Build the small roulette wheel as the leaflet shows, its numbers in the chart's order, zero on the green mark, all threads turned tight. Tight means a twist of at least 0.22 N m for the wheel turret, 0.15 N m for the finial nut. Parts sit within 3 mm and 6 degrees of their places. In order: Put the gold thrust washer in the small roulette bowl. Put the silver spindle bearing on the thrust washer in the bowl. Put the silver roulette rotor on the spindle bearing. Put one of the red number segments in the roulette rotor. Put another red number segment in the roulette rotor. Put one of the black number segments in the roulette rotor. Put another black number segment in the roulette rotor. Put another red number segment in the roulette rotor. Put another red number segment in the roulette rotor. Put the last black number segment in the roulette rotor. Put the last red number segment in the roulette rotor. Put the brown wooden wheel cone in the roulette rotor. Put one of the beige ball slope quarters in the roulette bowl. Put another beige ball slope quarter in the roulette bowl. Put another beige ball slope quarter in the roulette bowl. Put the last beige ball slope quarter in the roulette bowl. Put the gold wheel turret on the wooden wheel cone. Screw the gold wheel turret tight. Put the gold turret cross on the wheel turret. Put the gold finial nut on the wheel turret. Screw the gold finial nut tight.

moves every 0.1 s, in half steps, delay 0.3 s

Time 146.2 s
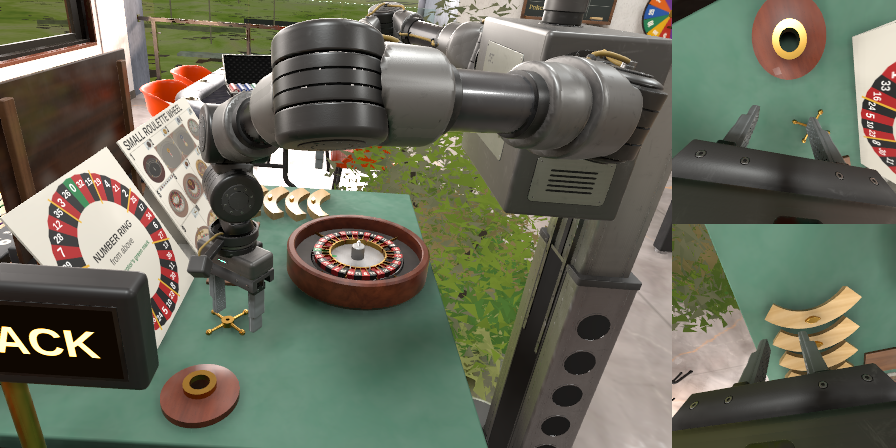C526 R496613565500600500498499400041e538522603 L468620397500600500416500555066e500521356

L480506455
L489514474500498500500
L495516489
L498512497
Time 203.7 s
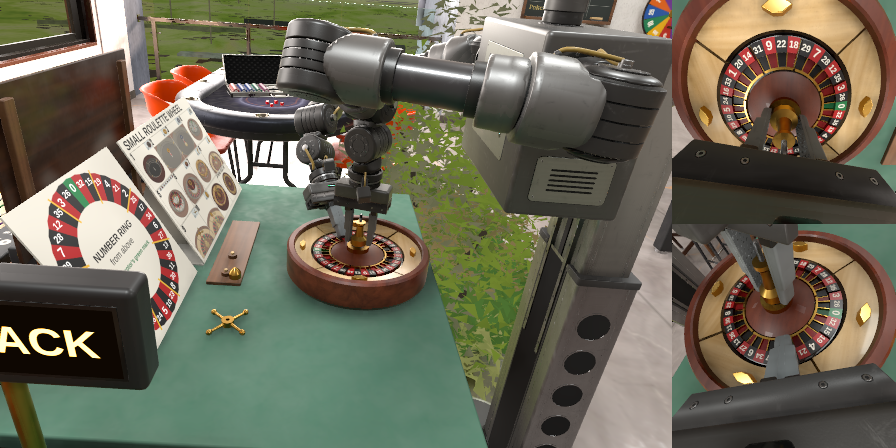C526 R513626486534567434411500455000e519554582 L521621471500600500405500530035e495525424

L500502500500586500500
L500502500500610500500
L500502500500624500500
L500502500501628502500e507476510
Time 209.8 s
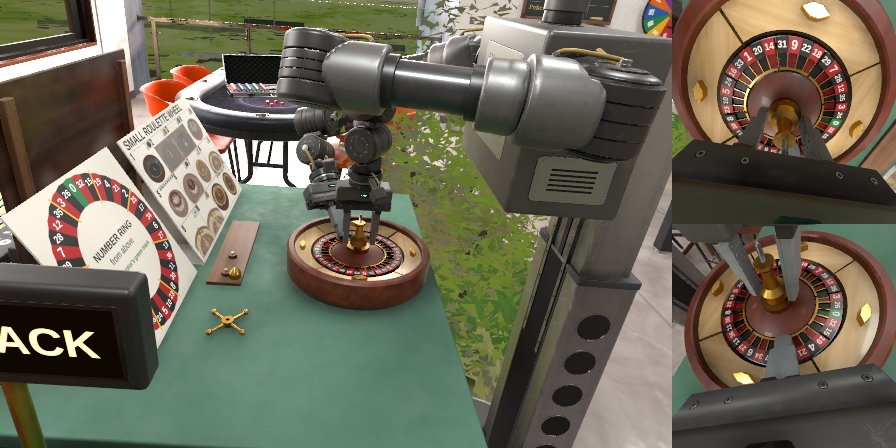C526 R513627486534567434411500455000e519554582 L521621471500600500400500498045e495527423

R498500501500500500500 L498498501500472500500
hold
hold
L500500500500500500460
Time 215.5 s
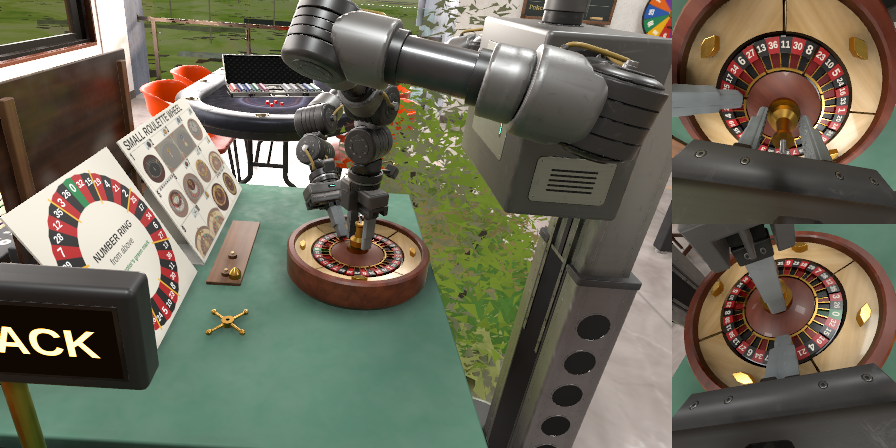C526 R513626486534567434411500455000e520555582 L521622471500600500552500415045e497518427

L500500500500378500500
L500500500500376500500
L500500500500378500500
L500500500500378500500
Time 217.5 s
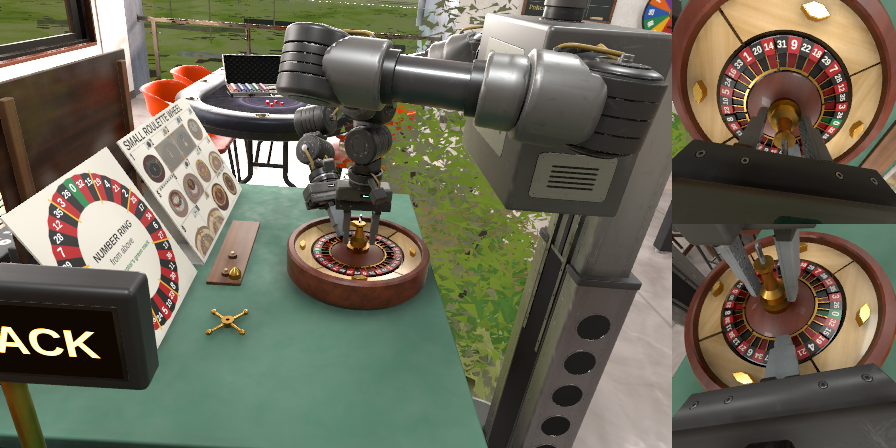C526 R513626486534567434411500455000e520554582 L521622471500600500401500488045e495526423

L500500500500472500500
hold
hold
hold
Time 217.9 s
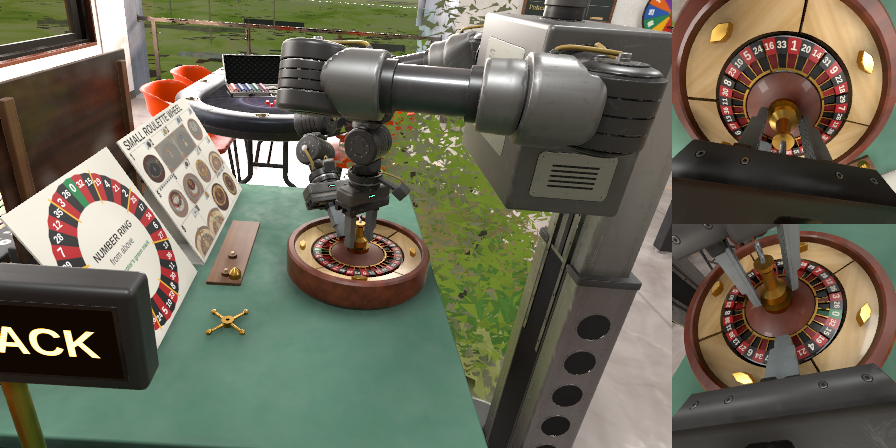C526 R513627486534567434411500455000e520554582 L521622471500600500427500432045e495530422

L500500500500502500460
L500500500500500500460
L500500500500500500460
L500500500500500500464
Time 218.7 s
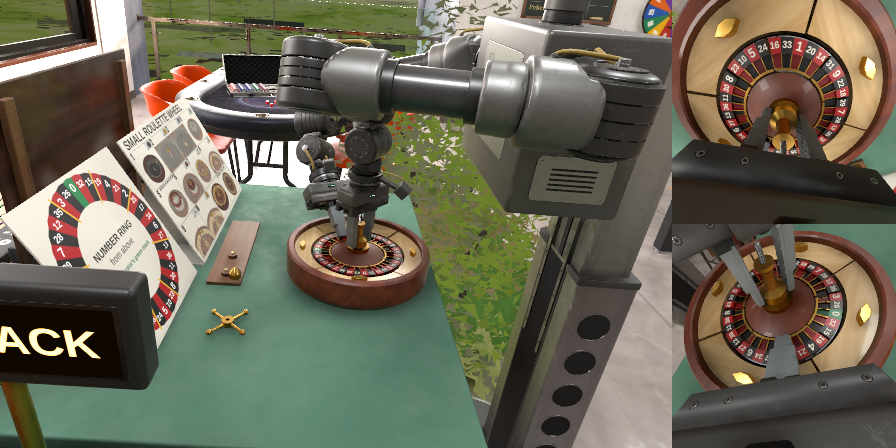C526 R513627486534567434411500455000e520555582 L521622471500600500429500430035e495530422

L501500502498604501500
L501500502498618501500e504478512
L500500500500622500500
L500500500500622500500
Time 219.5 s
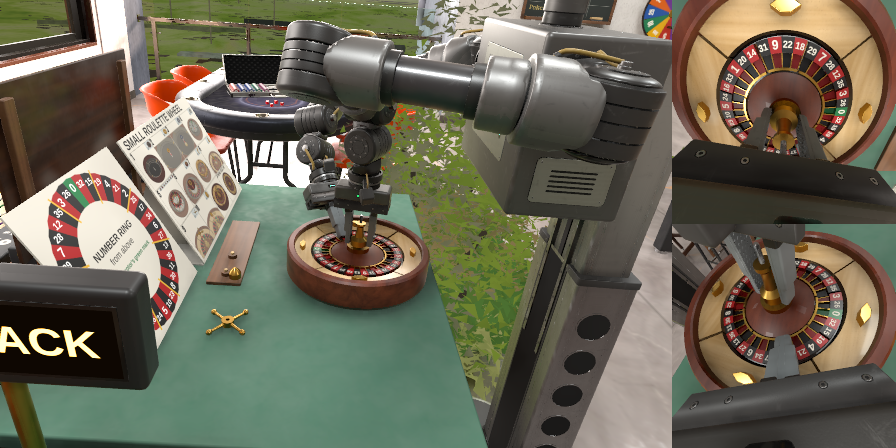C526 R513626486534567434411500455000e519555582 L521622471500600500406500534035e495525424

L501500502501622502500
L501500502501622502500
L500500500500622500500e506478508
L500500500502624499500
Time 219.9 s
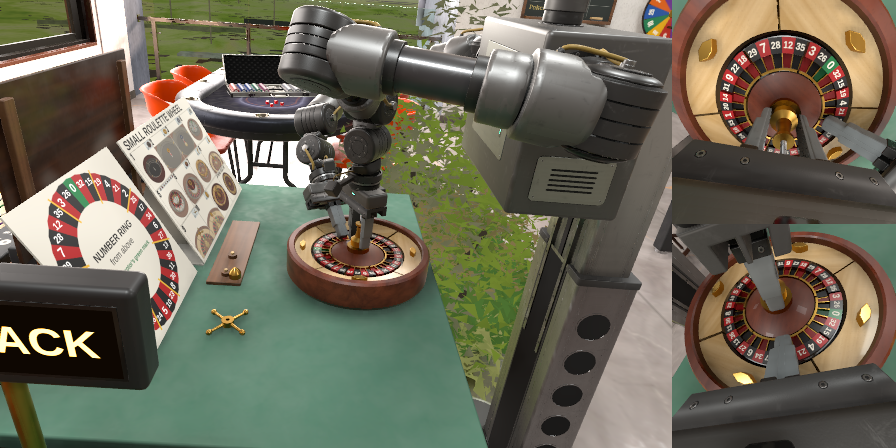C526 R513626486534567434411500455000e520555582 L521622471501600499453501588035e496521426

L500500500502624499500e502490503
L500500500500624500500e498502497
L500500500500624500500
L500500500500624500500e500500500
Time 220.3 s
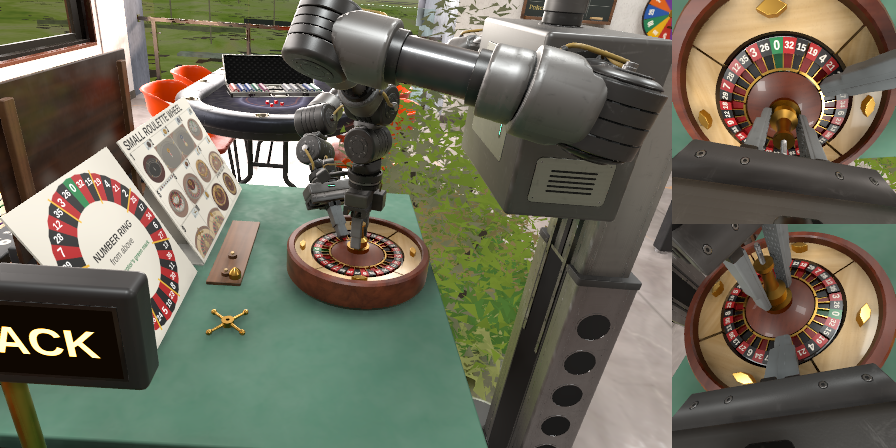C526 R513626486534567434411500455000e519555582 L521622471500600499533501594035e498516428

L502500499500624500500e497504495
L502500499500622500500
L500500500500622500500
L500500500500624500500e499502498
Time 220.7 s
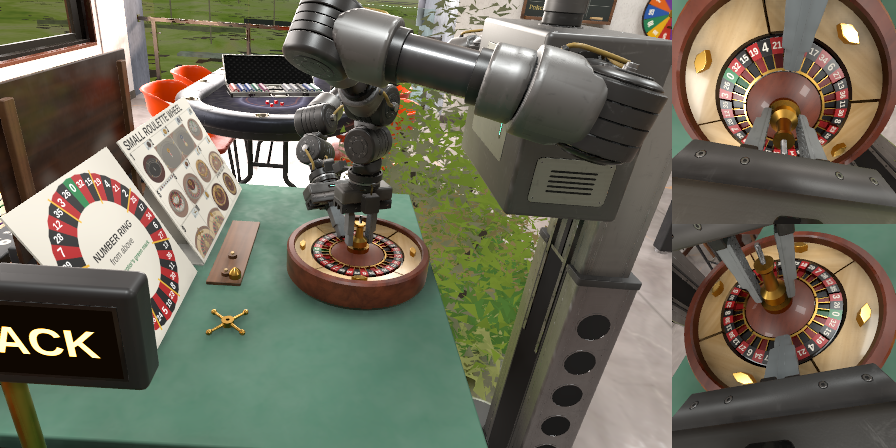C526 R513626486534567434411500455000e520555582 L521622472500600499596500528035e498516428

L500500500500622500500
L499500498500624500500
L499500498500624500500e500502500
L500500500500622500500
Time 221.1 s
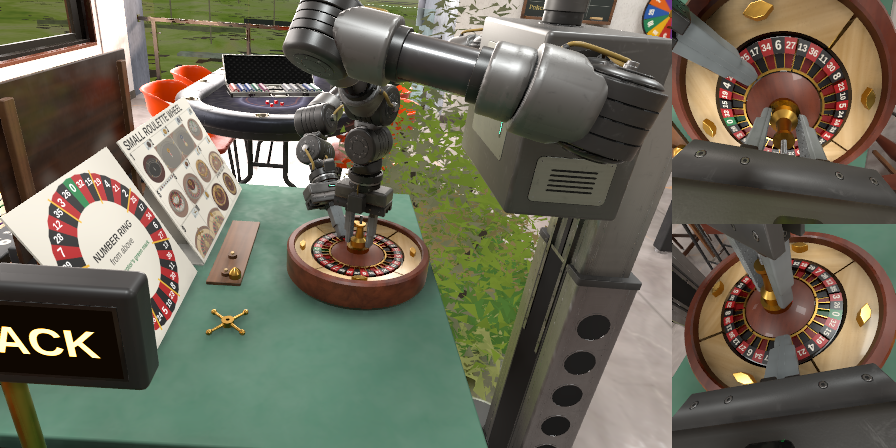C526 R513626486534567434411500455000e520555582 L521622472500600500590500456035e498516428

L498500501500620500500
L498500501500600500500
L500500500501574502500
L500500500501540502500
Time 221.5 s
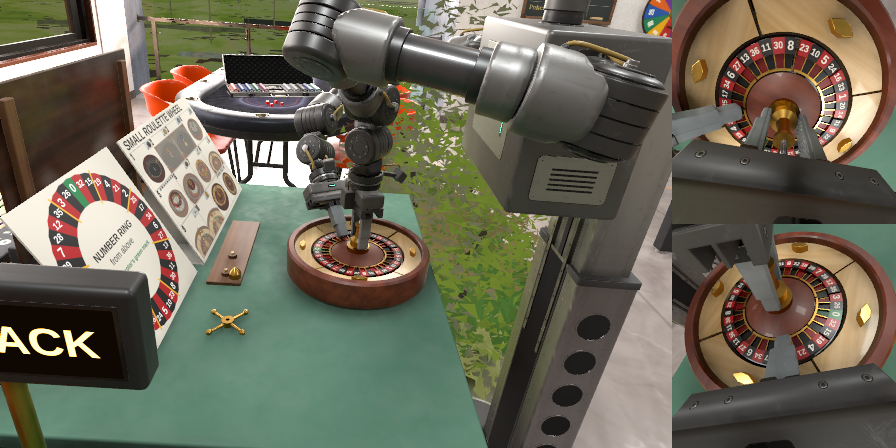C526 R513626486534567434411500455000e520555582 L521622471500600500528500404035e498516428

hold
L498500501500504500500
hold
hold
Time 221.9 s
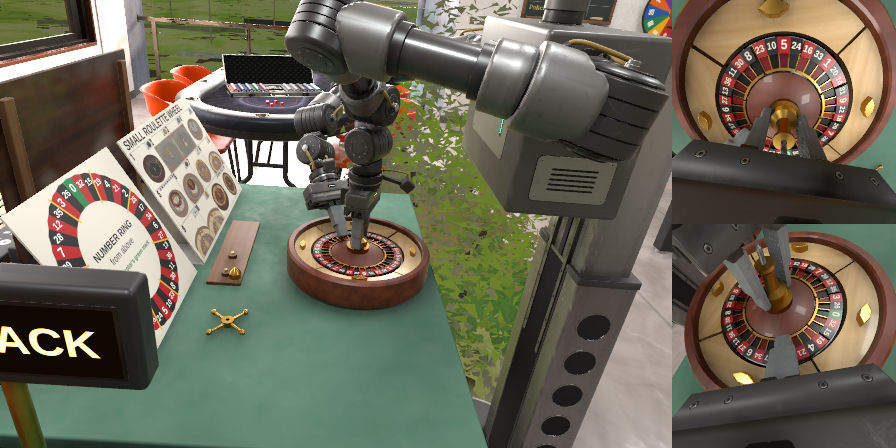C526 R513626486534567434411500455000e520555582 L521622471500600500467500406035e499514429

hold
hold
L500500500500500500510
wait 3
L500500500501496502500
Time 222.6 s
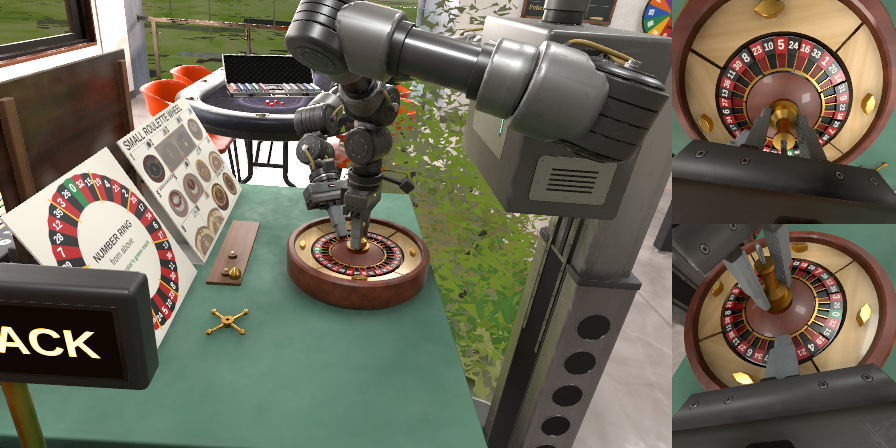C526 R513626486534567434411500455000e520555582 L521622471500600499463500407035e499514429

L498500501501476502500
L498500501500452500500
L500500500500420500500
L500500500500394500500
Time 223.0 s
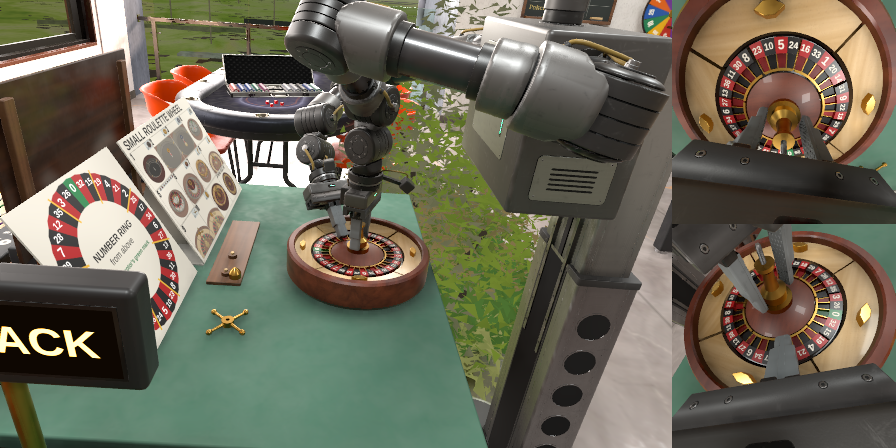C526 R513626486534567434411500455000e520555582 L521622471500600500464500407045e499514429

L500500500500380500500
L500500500500376500500
L500500500500376500500
L501500502501378502500
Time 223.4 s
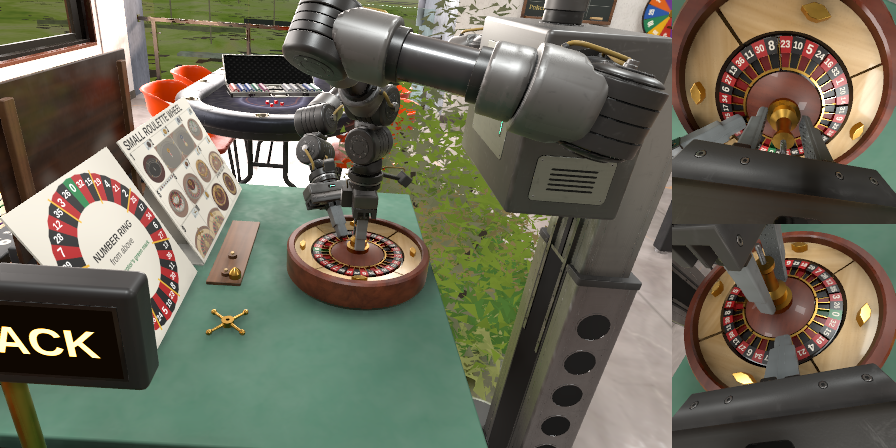C526 R513627486534567434411500455000e520555582 L521622471500600500502500400045e498517428

L500500500501378502500
L500500500500378500500
L500500500500378500500e496518491
L501500502500376500500
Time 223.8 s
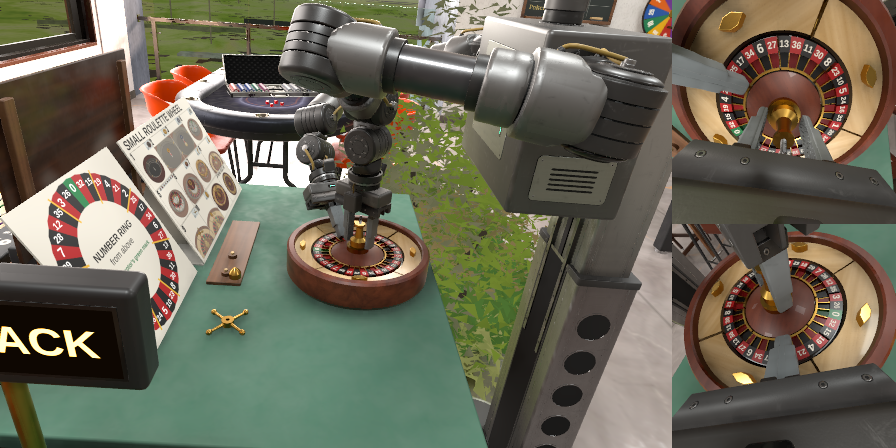C526 R513627486534567434411500455000e520555582 L521622471500600499576500435045e496522426

L500500500500378500500
L498500501500378500500
L500502500500378500500e501502502
L500500500500376500500e503490505
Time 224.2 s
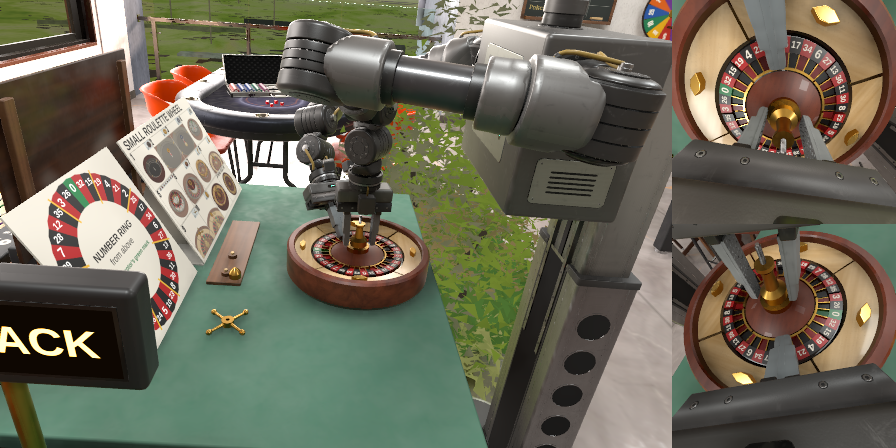C526 R513627486534567434411500455000e520555582 L521622471500600500597500523045e495526424

Re499494498 L500500500500376503500
L502502499500376500500
L500498500500378500500e502494503
L499502498500378500500e503494505
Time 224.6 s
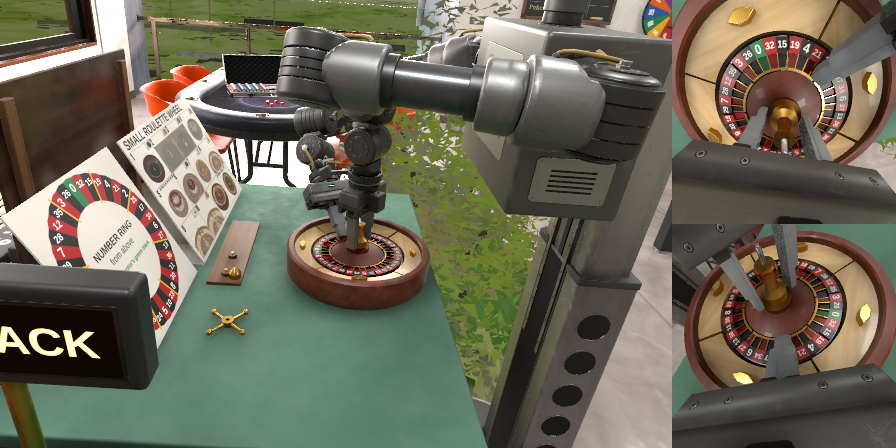C526 R513626486534567434411500455000e519555582 L521622471500600500548500588045e495527423

L498498501500378500500
L501500502500378500500e498508497
L500500500500376500500e502494503
L500500500500378500500
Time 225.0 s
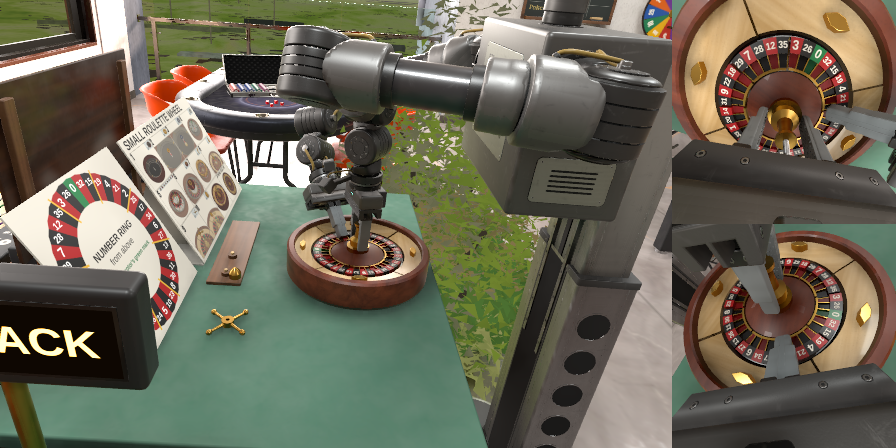C526 R513627486534567434411500455000e519555582 L521622471500600500477500597045e495527424

L500500500500376500500e498504497
Re500494497 L500498500500378500500e499506498
L500500500500376500500e503490505
L500502500500380500500
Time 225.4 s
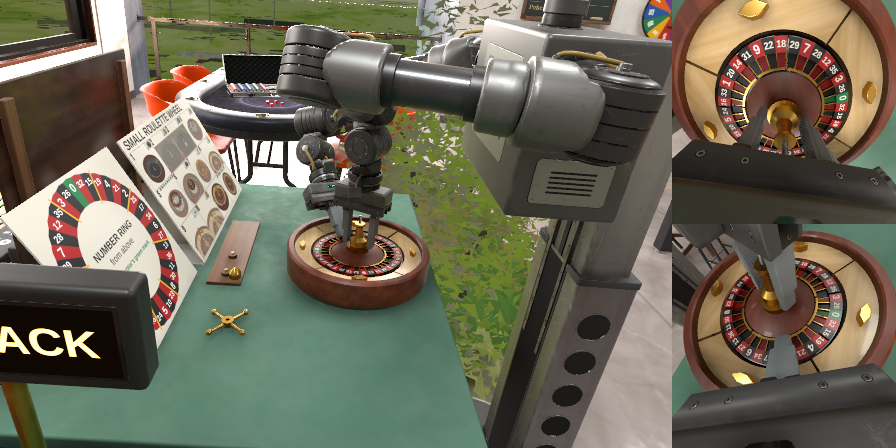C526 R513627486534567434411500455000e519555582 L521622471500600500408500538045e495527423

L500500500500400500500
L500500500500426500500
L500500500500458500500
hold
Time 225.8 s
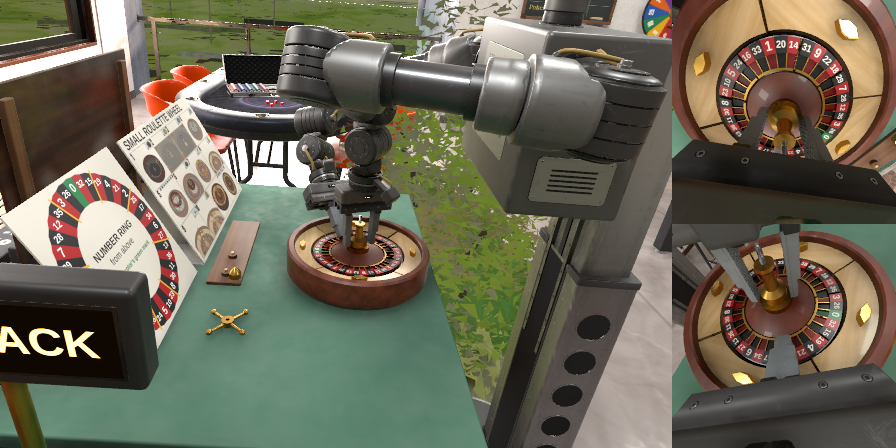C526 R513627486534567434411500455000e519555582 L521622471500600500410500457045e495527423

hold
hold
L500500500500500500460
L500500500500500500460
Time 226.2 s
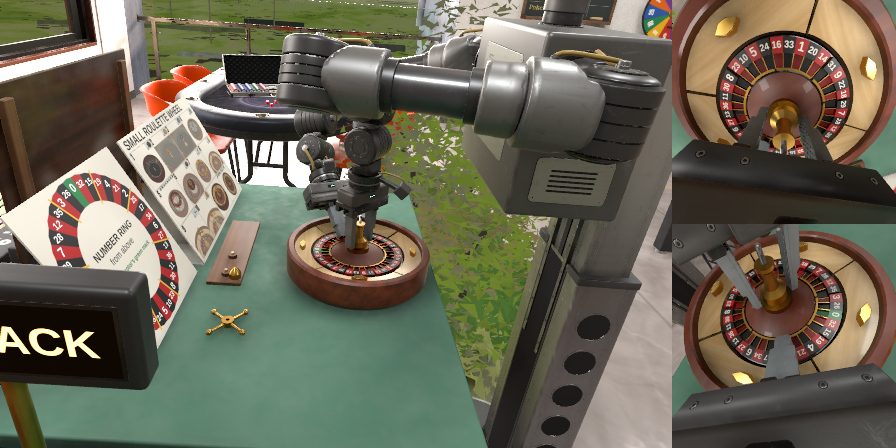C526 R513627486534567434411500455000e519555582 L521622471500600500429500429045e495529423

L500500500500500500460
hold
L500500500500500500490
L500500500500500500490
L500500500500514500490e500488503
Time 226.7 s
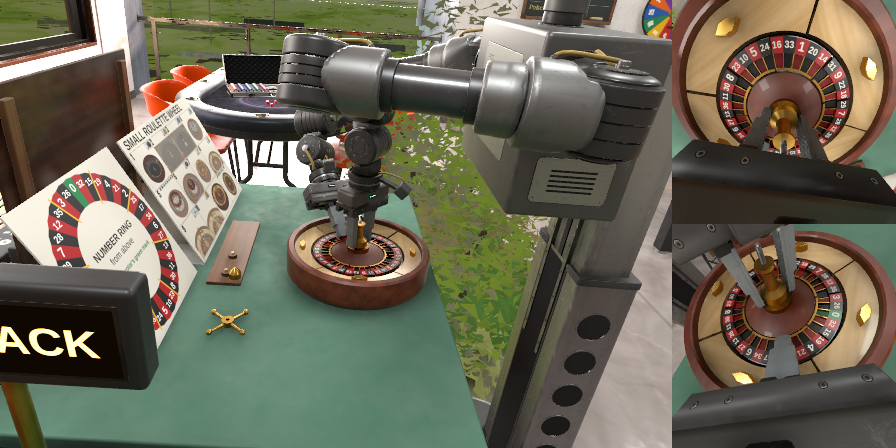C526 R513627486534567434411500455000e519555582 L521622471500600500429500429037e495529423

L500500500500536500500
L500500500500566500500
L500500500500594500500
L500500500500614500500
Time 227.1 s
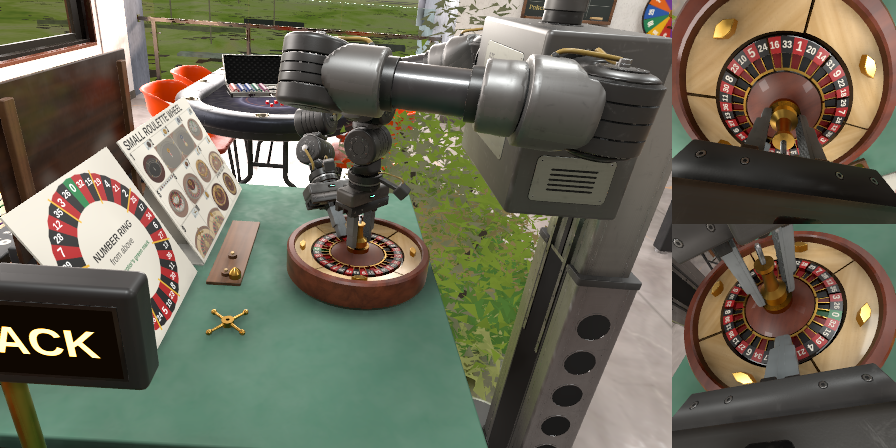C526 R513627486534567434411500455000e519555582 L521622471500600500428500431034e495529423

L500500500500622500500
L500500500500622503500e505476511
L500500500501622502500
L500500500501624502500e508472514
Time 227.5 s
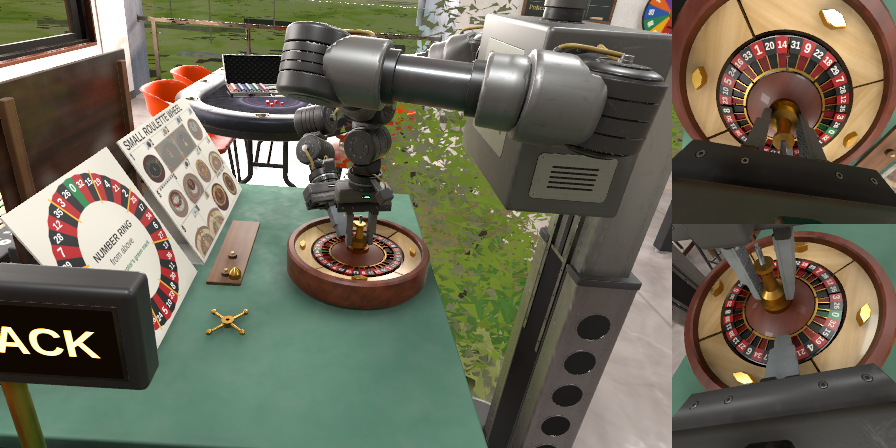C526 R513626486534567434411500455000e519554582 L521622471501600500400501492034e495526424

L498500501501626502500
L498500501501624502500
L498500501501622502500
L500500500501622502500
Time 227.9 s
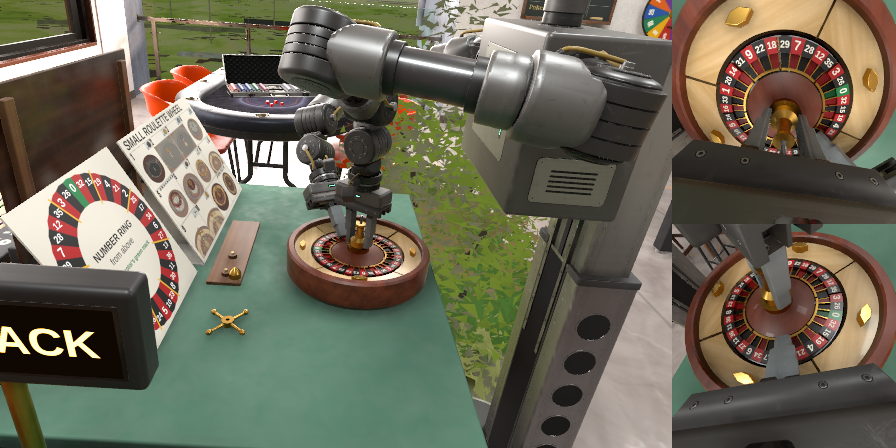C526 R513626486534567434411500454000e519555582 L521622471501600500427501569034e496522425

L501500502501624502500
L501500502501624502500e502496503
L501500502502624499500
L500500500502622499500
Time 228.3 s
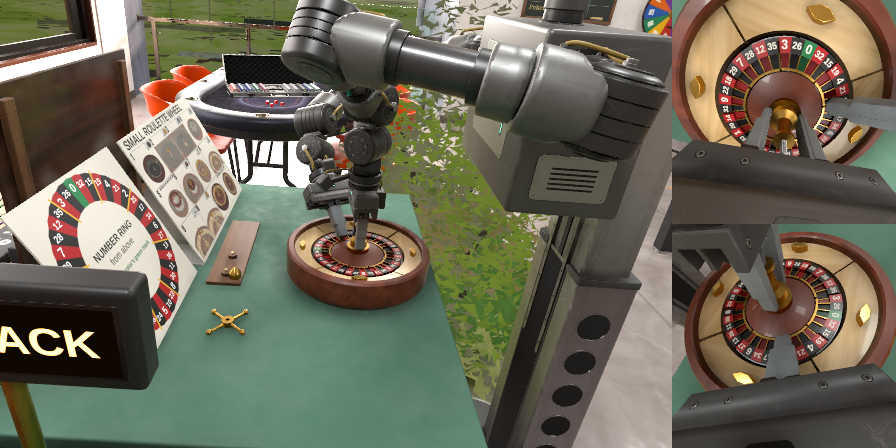C526 R513626486534567434411500455000e519554582 L521622471500600499492501600034e497518428

L502500499502622499500e498502494
L502500499500624500500
L500500500500622500500
L500500500499622498500e497506495
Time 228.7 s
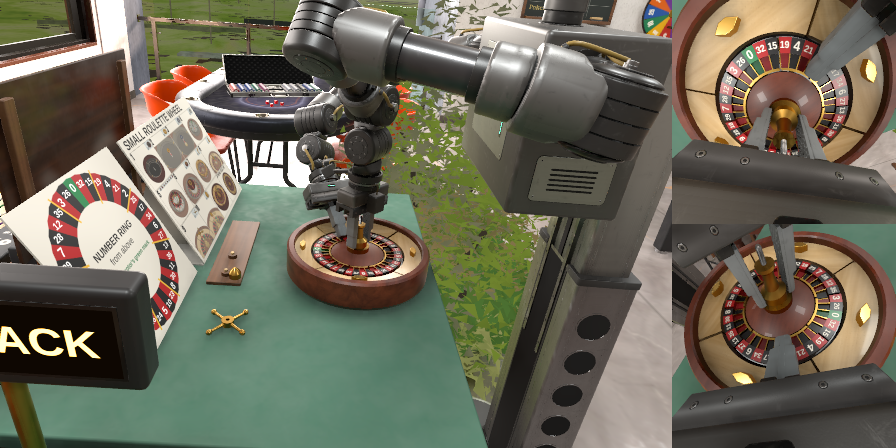C526 R513626486534567434411500455000e519555582 L521622471500600500576500565034e498516429

L500500500500622500500
L500500500500624500500
L500500500500622500500e501498502
L500500500500624500500e498510497
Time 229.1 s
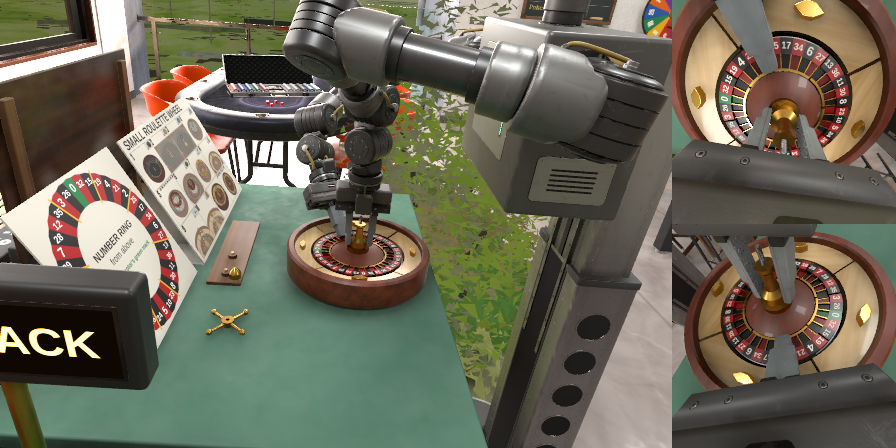C526 R513626486534567434411500455000e519555582 L521622472500600500600500497034e498516428

L500500500500624500500
L500500500500624500500
L500500500501622502500
L500500500501610502500
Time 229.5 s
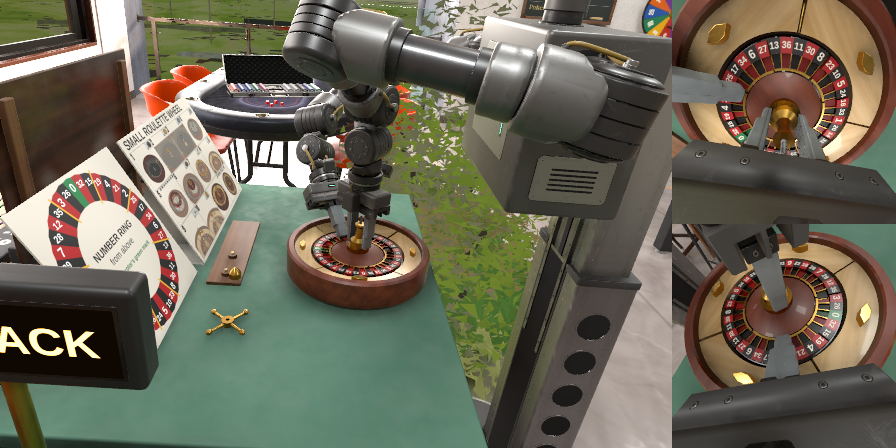C526 R513626486534567434411500455000e519555582 L521622471500600500557500418034e498517428

L500500500500590500500
L500500500500558500500
L500500500500528500500
hold
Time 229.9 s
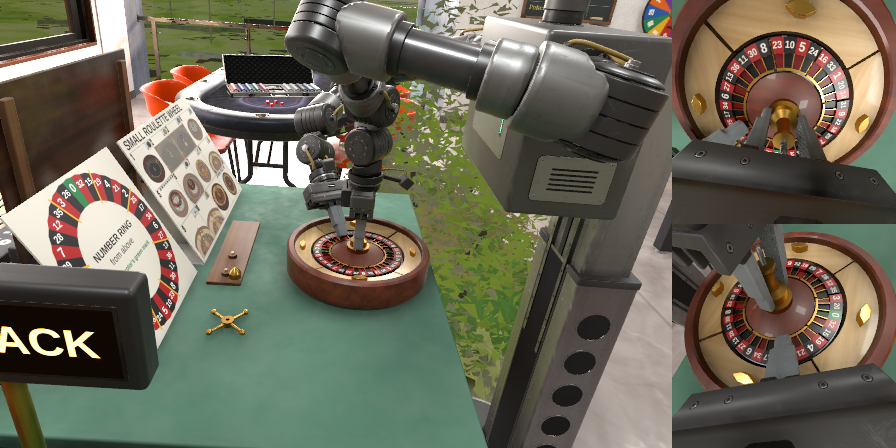C526 R513626486534567434411500455000e519555582 L521622471500600500482500402034e499514429

hold
hold
L500500500500500500510
hold
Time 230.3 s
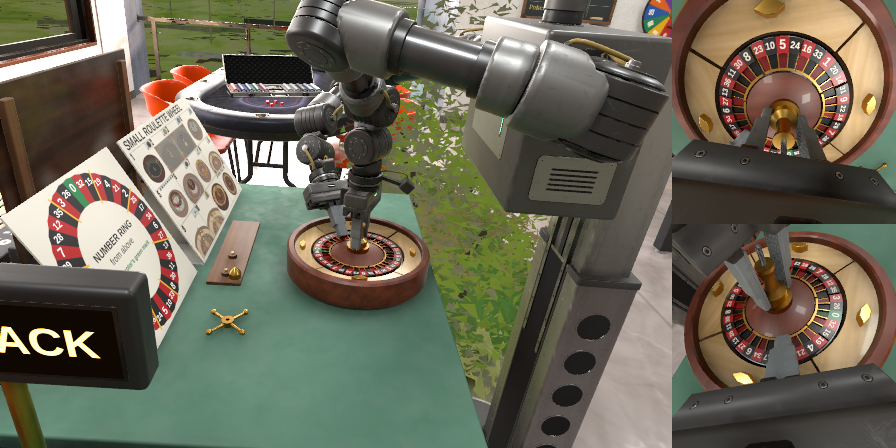C526 R513626486534567434411500455000e519555582 L521623471500600500464500407034e499513430

hold
hold
L498500501501486502500
L498500501501464502500
L500500500500434500500
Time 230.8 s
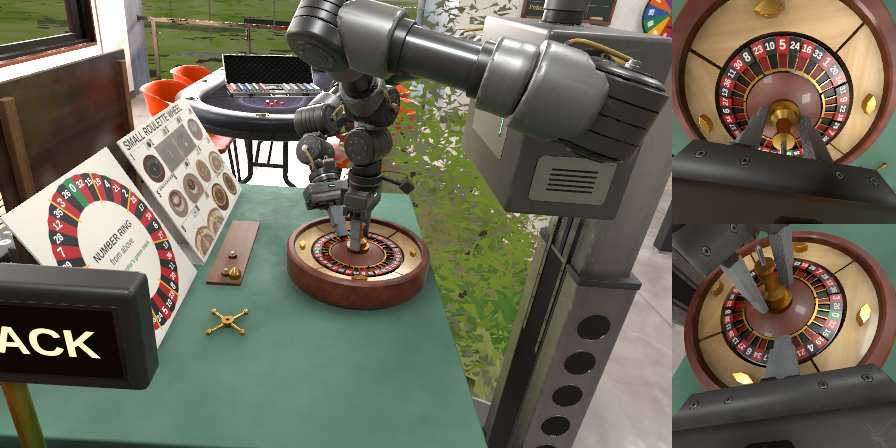C526 R513626486534567434411500455000e519555582 L521623471500600500464500407044e499513430

L500500500500404500500
L500500500500384500500
L500500500500378500500e494518492
L500500500500376500500
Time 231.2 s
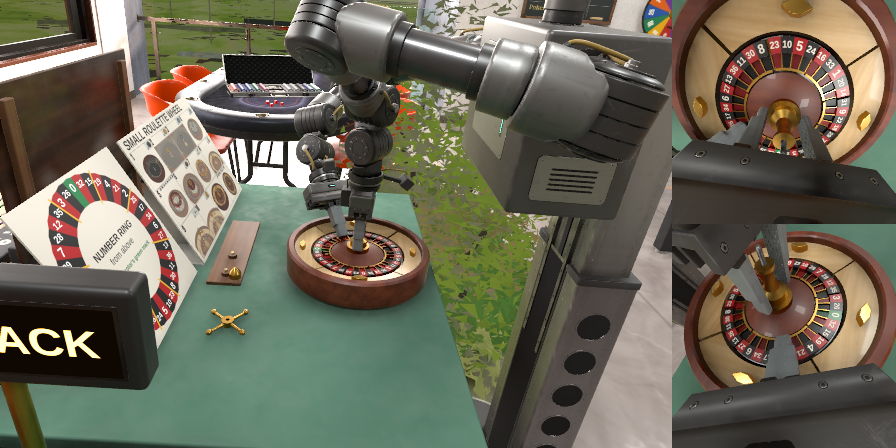C526 R513626486534567434411500455000e519555582 L521622471500600500493500400044e499514429

L500500500501376502500
L501500502501376502500
L500500500500376500500
L498500501500376500500e495520489
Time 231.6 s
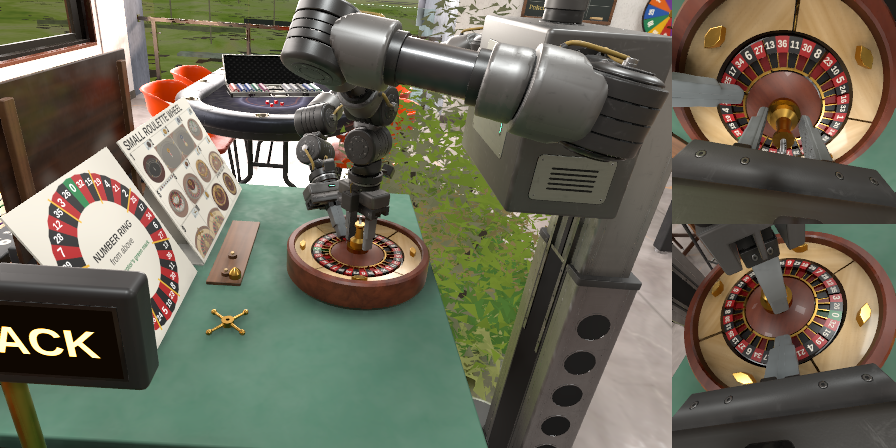C526 R513626486534567434411500455000e519554582 L521622471500600500569500428044e497518428

L500502500500376500500
L500500500500376500500
L500498500501378502500e497518492
Re499496498 L500500500501378502500
